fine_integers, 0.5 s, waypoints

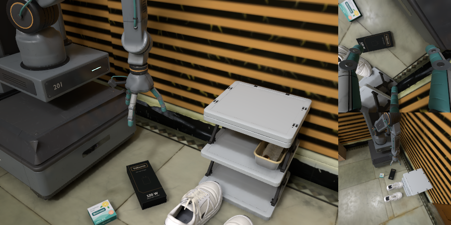R 392 113 260, -1 0 -100, -25 97 0, 142, tips 0 -82 147, 71 41 147, -71 41 147. Camera 967 -556 794, -48 70 -53, 83 56 0
39188,11323,26031,3967,-31091,37,14210,0,-8183,14668,7075,4076,14673,-7074,4077,14673

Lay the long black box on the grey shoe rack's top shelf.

45249,1548,10209,6753,-30713,20,14210,0,-8180,14669,7071,4074,14675,-7070,4075,14675
